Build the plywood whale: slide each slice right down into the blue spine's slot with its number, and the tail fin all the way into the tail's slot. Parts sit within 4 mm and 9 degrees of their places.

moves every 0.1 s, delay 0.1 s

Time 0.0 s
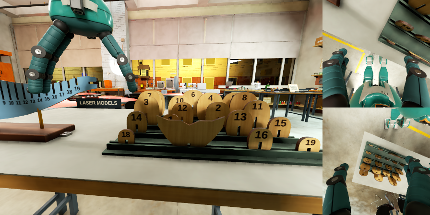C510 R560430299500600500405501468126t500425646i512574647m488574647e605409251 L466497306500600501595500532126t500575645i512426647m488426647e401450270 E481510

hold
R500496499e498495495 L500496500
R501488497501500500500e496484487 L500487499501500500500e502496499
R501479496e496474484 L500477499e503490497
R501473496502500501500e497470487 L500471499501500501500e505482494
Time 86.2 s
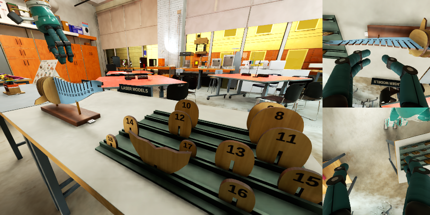C520 R591432208501600500424501565126t500425646i512574647m488574647e563404145 L412494368517598508417509555026t500522646i512479647m488479647e376449294 E541520

L548505484501509499500
L555505482501512499500
L559506481501514498500
L559506481501515498500
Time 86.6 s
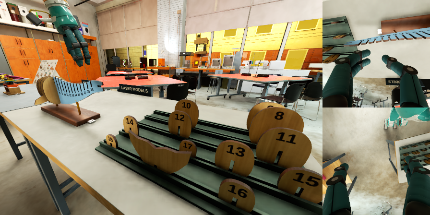C520 R591432208501600500424501565126t500425646i512574647m488574647e563404145 L435497360519598507428510569026t500522646i512479647m488479647e378447297 E541520

L559506481501517498500
L558506481500518498500
L558506481500518498500
L559506482501519498500
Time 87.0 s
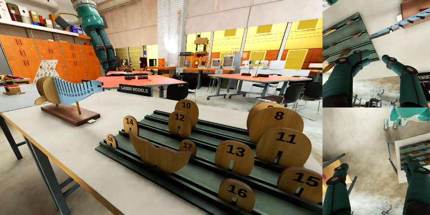C520 R591432208501600500424501565126t500425646i512574647m488574647e563404145 L460499352523597502448510585026t500522646i512479647m488479647e387445306 E541520

L558506482502519498500
L559506481501520497500e535491524
L559506482501520497500
L558505482501520498500
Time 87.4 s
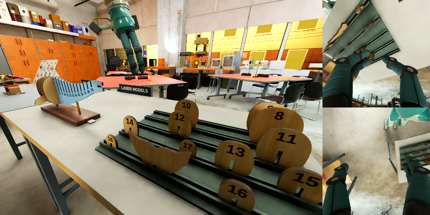C520 R591433208501600500424501565126t500425646i512574647m488574647e563404145 L486502344526597497475509596026t500522646i512479647m488479647e402441317 E541520

L558507481501520498500
L558506482501519498500e548495519
L558506482501519498500e552496516
L559506482502519498500e554498513
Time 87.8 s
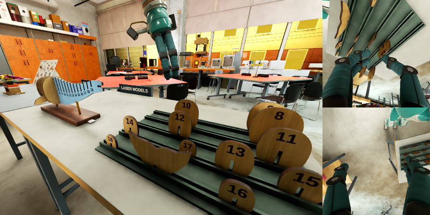C520 R591432208501600500424501565126t500425646i512574647m488574647e563404145 L508504336525596492501508600026t500522646i512479647m488479647e417440324 E541520

L559504482502518497500
L558508481501517498500
L559506481501516498500
L559506481501515498500
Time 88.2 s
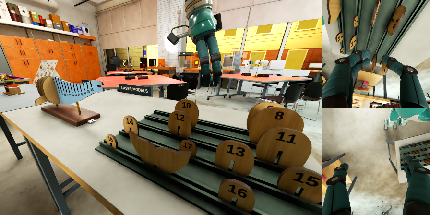C520 R591432208501600500424501565126t500425646i512574647m488574647e563404145 L537507327525596486530506595026t500522646i512479647m488479647e448441329 E541520

L558507482501514498500
L557507482501512498500
L550507484501509499500
L540507487501507499500
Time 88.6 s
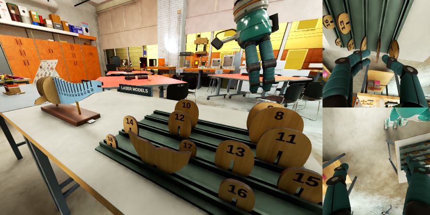C520 R591432208501600500424501565126t500425646i512574647m488574647e563404145 L560510319524596483547504588026t500522646i512479647m488479647e472447325 E541520

L527507491501504499500
L516507495500502499500
L507505498
L502504500
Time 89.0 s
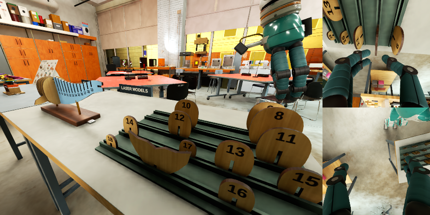C520 R591432208501600500424501565126t500425646i512574647m488574647e563404145 L569513317523596482551504586026t500522646i512479647m488479647e481450322 E541520

hold
L499501500
hold
hold
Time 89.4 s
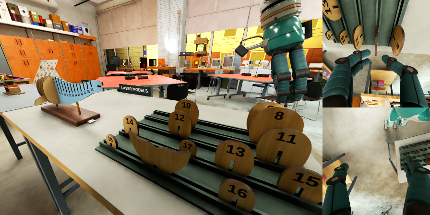C520 R591432208501600500424501565126t500425646i512574647m488574647e563404145 L569513317524595482551504586026t500522646i512479647m488479647e480450322 E541520

hold
L498509499501501499500t500495500i500506500m500505500
L497517499
L498519499t500495500m500505500
L499516499t500495500i500506500m500505500
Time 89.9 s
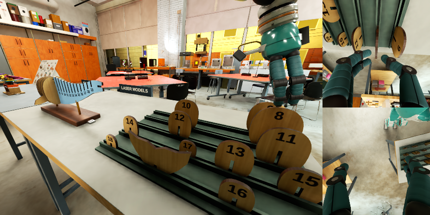C520 R591432208501600500424501565126t500425646i512574647m488574647e563404145 L568518317524595483552502586018t500518646i512483647m488483647e479453323 E541520

L500511500t500495500i500506500m500505500e501502500
L500507500t500495500i500506500m500505500
Lt500495500i500506500m500505500
L500501500t500495500i500506500m500505500
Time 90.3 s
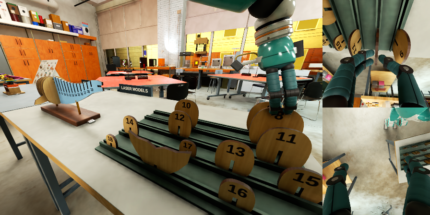C520 R591432208501600500424501565126t500425646i512574647m488574647e563404145 L568522316524595483552502586007t500512646i512489647m488488647e480453323 E541520

Lt500495500i500506500m500505500
Lt500500499i500501499m500506500
Lt500493497i500506497m500504498
L500498500t500483491i500514493m500511494
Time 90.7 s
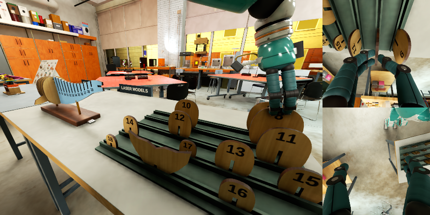C520 R591432208501600500424501565126t500425646i512574647m488574647e563404145 L568522316524595483552502586003t500512646i512491648m488491648e480453323 E541520

L500491500t500474486i500520490m500517491
L500481500t500474485i500521489m500519490
L496468502
L487459505i500522489
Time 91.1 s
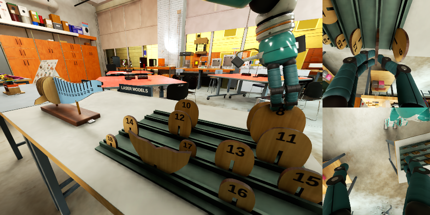C520 R591432208501600500424501565126t500425646i512574647m488574647e563404145 L567517316524595482552503586000t500509645i512492647m488492646e478449323 E541520

L469459512500497500500
L450465518499492500500
L438475523499489500500
L434484524499488500500
